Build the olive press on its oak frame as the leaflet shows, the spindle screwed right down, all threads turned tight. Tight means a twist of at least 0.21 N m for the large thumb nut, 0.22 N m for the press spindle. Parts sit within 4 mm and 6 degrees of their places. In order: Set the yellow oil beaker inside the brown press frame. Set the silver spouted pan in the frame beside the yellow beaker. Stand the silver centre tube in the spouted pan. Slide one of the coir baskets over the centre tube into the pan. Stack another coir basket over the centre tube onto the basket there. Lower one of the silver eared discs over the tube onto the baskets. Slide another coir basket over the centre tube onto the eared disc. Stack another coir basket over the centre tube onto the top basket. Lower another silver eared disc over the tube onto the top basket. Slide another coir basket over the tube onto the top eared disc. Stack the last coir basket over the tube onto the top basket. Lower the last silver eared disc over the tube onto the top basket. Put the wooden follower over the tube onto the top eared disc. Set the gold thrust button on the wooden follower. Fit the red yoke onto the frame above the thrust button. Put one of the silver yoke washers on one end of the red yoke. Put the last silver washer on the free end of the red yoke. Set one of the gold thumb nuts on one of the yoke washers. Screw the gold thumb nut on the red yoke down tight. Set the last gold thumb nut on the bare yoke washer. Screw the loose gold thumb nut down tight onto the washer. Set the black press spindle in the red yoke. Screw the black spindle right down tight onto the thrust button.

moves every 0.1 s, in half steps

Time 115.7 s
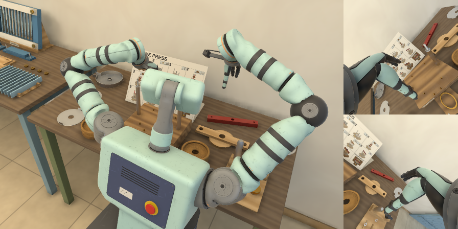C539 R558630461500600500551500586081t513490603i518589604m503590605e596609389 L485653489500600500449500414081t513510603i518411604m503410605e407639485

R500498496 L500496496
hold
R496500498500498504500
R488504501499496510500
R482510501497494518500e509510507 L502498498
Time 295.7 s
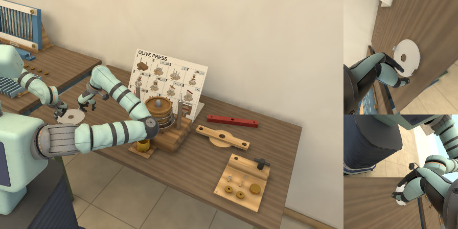C539 R414693491506597524404513474010t513523605i513555605m505536562e484677445 L369723511461592499458481411010t513477604i513445605m506463562e310651513

R450520556508464499500
R451522560508464499500
R453524564508464499500
R455526568508464501500
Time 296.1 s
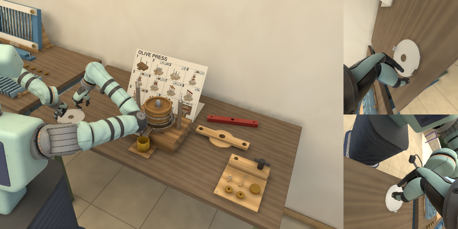C539 R404699505499595530415515449010t513523605i513555605m505536562e472683461 L369723511461592499458481411010t513477604i513445605m506463562e310650513

R456528570508464501500
R458530570510464501500
R460530570510464503500
R464532569508466503500e423520542
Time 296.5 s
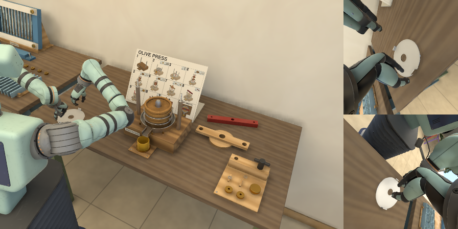C539 R394706521489594533433517428010t513523605i513555605m505536562e457687473 L369723511461592499458481411010t513477604i513445605m506463562e310650513

R468536569508468503500
R468540569508474503500
R467546567506482502500
R472550554504492500500
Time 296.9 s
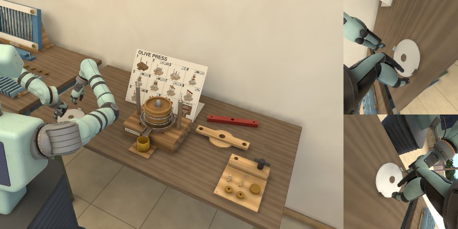C539 R387716536481592533447519417010t513523605i513555605m505536562e439689480 L369723511461592499458481411010t513477604i513445605m506463562e310650513

R481548540
R494534521
R500516506
hold
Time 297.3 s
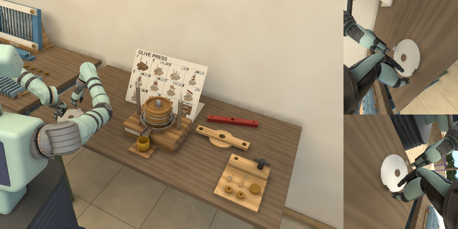C539 R385723541481592534447520418010t513523605i513555605m505536562e432691482 L369723511461592499458481411010t513477604i513445605m506463562e310650513

R502500498
hold
hold
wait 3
R502496498 L502496496
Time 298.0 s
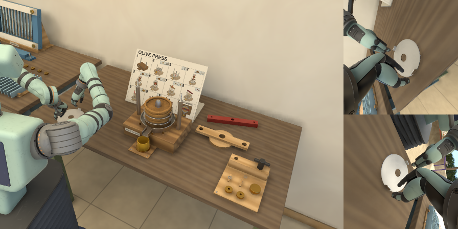C539 R385723541481592535446520418010t513523605i513555605m505536562e432691482 L369723511461592499458481411010t513477604i513445605m506463562e310650513

hold
hold
hold
R502514496500498502500 L504516498498496500500
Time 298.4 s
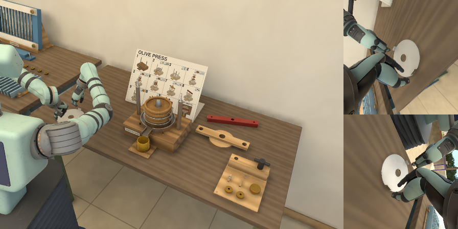C539 R385724541481592535446520418010t513523605i513555605m505536562e432691482 L369723511461592498459481411010t513477604i513445605m506463562e310650513

R504532496500496502500t500503500i500498500 L508534497498494500500t500497500i500502500
R502536498t500504499 L508538497
R500530498500498500500t501512497i502490497m500500498 L502532498t501488497i501510497m500500498
R500516496t500502500i500499500m500500501 L498518498t500499500i500501500m499500500
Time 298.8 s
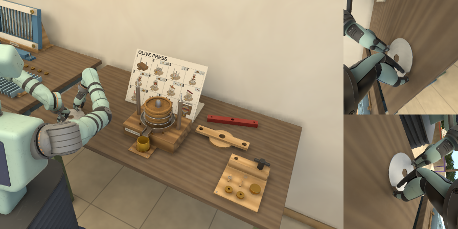C539 R386731541479592534448519417000t513530603i514549604m505536561e431695481 L370731511461592496461480410001t513470603i513451604m506463561e313656513

Rt501509498i501492498m500500499 Lt501491498i501508498m500500499e498516500
Rt499496502i499504502m500500501 L500498496t499504502i499496502m500500501
Rt500502500i500498500 Lt500498500i500501500
Rt500510497i501491497m500500498 Lt501490496i502509497m500500498
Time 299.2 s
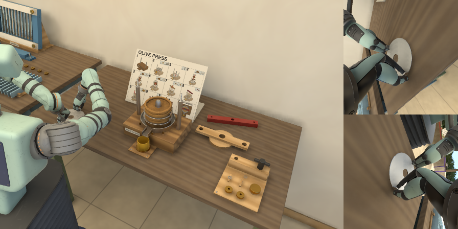C539 R386732541480592534448519417000t513531604i514548604m505536562e430695480 L370732511461592497461480410000t513470604i514452604m505463562e312657513

Rt502521491i503480491 Lt502478491i503518492
Rt503522489i504480490m500500497 Lt503478489i504519490m500500497
Rm500500497 Lt502483492i502514493m500500497
Lt502482492i502515493
Rt502521490m500500497 Lm500500497
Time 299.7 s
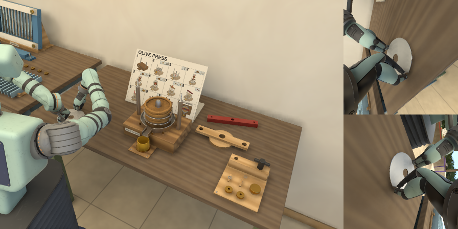C539 R386732541480592534448519417000t514535603i514544603m505536558e430695480 L370732511461592497461480410000t513466603i514456603m505463558e312657513

Lt502481491i503516492
Rm500500497 Lt503480490i504517491m500500497
R500492498 L500492498t503479490i504518491
R500472496 L500472498m500500498
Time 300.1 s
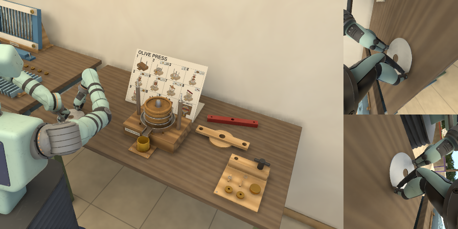C539 R386731541480592534448519417000t513535603i514544603m505537555e430695480 L370731511461592497461480410000t513466603i514456603m506463555e312657513

R500448496500502500500m500501498 L500448498500502500500t503478489i504519490m500499498
R505422494500512500500 L496424500500510500500
R511406489500522500500 L490408503500520500500
R513400485500526500500 L486400503500528502500
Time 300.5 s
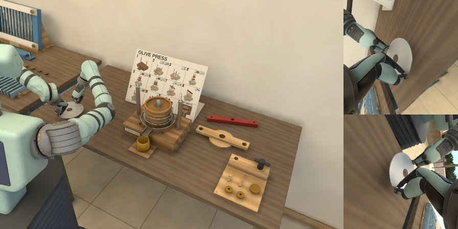C539 R387716540483592536441519422000t513535603i514544603m505538553e436689481 L369717512461592500454480414000t513466603i514457603m506462553e308647512

R513398485500528500500 L486398505500530502500e447460492
R513398485500530500500 L489398507500530500500e447466490
R513400483500532500500 L489398507500530500500e451468488
R511400483500532500500 L489396507500532502500e453474488
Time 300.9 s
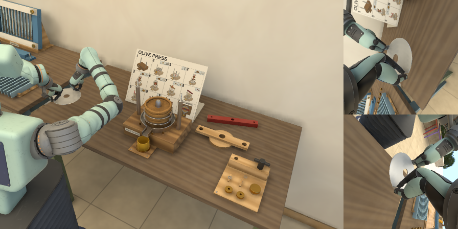C539 R390695537492592539425520437000t513534603i514544603m505538553e445679481 L367695513462592509435481426000t513466603i514457603m506462553e296638510

R510398481500530500500 L489396509500532502500e459474487
R510398481500530502500 L489398511500532500500
R510400481500530502500 L491398511500532500500
R508400481500530500500e510438497 L491398511500532500500
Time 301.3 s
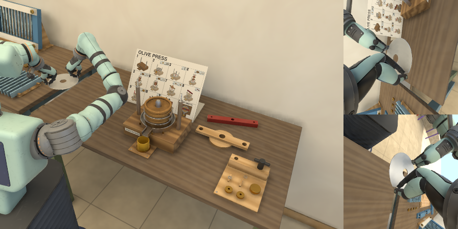C539 R393673534501592540412520457000t513534603i514544603m505538553e450665481 L365673516465592518419481444000t513466603i514457603m506462553e288632506

R506400479500530500500 L493398511500532500500
R506400479500532500500 L493398513500530500500
R504402480500530500500 L495402512500530502500
R503424482500524500500 L497424508500524502500
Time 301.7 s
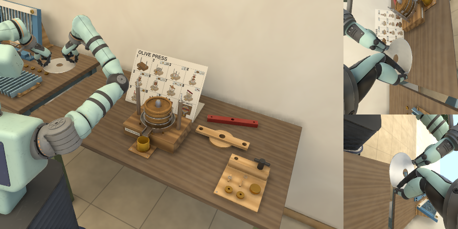C539 R395652530510592539404520479000t513534603i514544603m505538553e452649479 L363652519470592526409480464000t513467603i514457603m506462553e285627503

R503450486500516500500 L498450504500516500500
R502478494500508500500 L500478504500508500500
R500496498 L502496500
R500502498 L502502498
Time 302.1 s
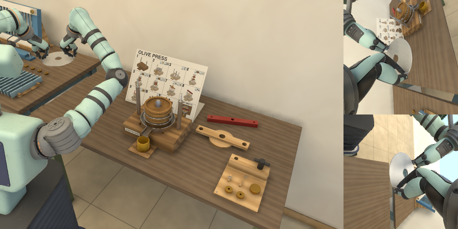C539 R395646528513592537403520486000t513534603i514544603m505538553e452644477 L363646521472592528406480471000t513467603i514457603m506462553e285626503

R500500496
Rt503522489 L500498496
hold
hold
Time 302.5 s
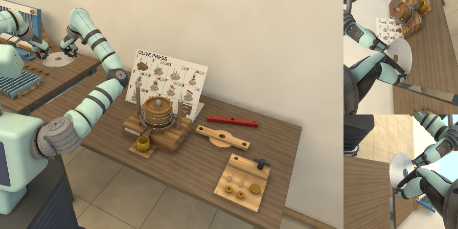C539 R396646528513592538403520486000t513534603i514544603m505538553e452644477 L363647520472592528406480471000t513466603i514457603m506462553e285626503

hold
hold
B501494497
B504484493
B506474488
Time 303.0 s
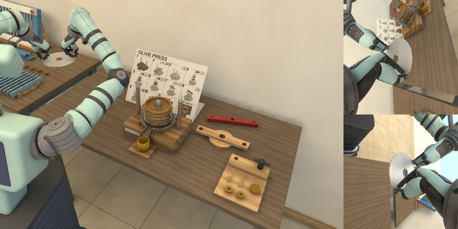C539 R398646528514592537403520487000t513534603i514544603m505538553e456644476 L365647520473592528406481472000t513466603i514457603m506462553e289626504

B508464483
B510454478
B512447475
B513442472
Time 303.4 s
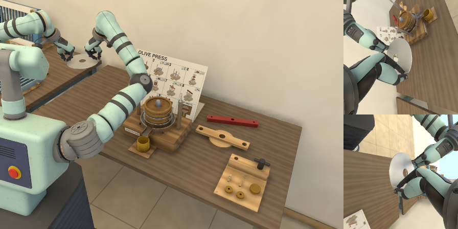C539 R428646524516592536402520493000t513534603i514544603m505538553e481645469 L395647519474592530404480478000t513466603i514457603m506462553e316626507

B514438470
B514436469
B514436470
B513438471
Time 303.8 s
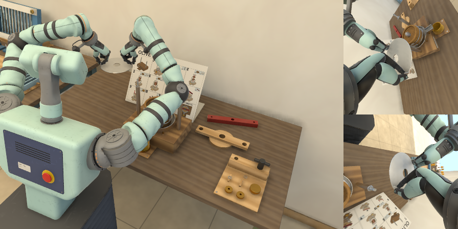C539 R467646517519592535402520502000t513534603i514544603m505538553e515644457 L434647515477592532403480487000t513466603i514457603m506462553e354626510

R498496496 B512443473
B511449475
B510456479
B508465483
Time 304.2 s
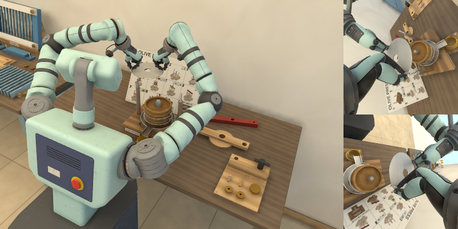C539 R500646507521592533402519509000t513534603i514544603m505538553e542644444 L467647507479592534402480494000t513466603i514457603m506462553e386626509

B506476488
B503487494
hold
hold
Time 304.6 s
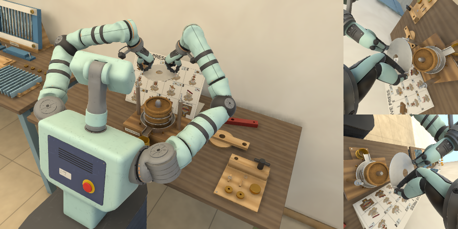C539 R510646504522592533403519512000t513534603i514544603m505538553e550644440 L476647505480592534402480497000t513466603i514457603m506462553e395626508

hold
hold
hold
hold
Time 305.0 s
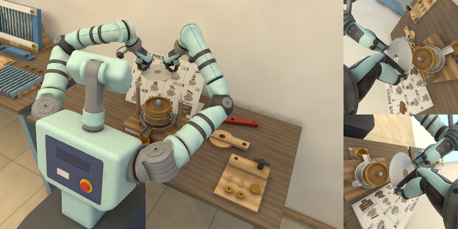C539 R509646504522592533403520512000t513534603i514544603m505538553e550644440 L475647505480592534402480497000t513466603i514457603m506462553e395626508

hold
hold
R492492495500506500500 L490492501500506500500
R487494493500512500500 L486494505500512500500
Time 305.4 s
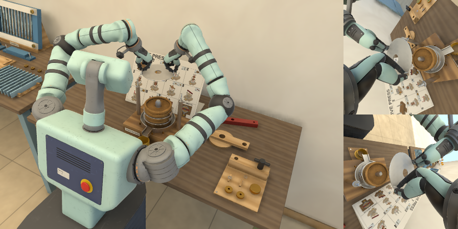C539 R508646504523592532403519513000t513534603i514544603m505538553e550644440 L475646505481592535402480499000t513466603i514457603m506462553e395626509

R481524490500518500500 L485526509500518500500
R481558486500522500500 L485558511500522500500
R497576482500528500500 L501576512500528500500
R512578479498530500500 L519578512500530500500
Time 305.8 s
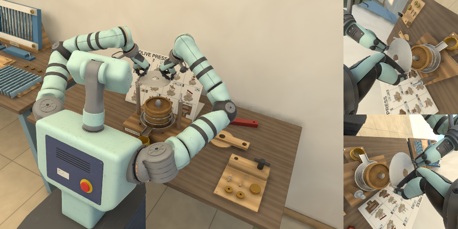C539 R506657501528592528407520530000t513535603i514544603m505538553e554650437 L473657508487592537403481515000t513466603i514457603m506462553e390637513

R514580477498530502500 L523580510500530502500
R506578479500530500500 L519580510500530502500
R501568484500524500500e513546487 L511568507500524500500
R497554488500514500500 L502554504500516500500
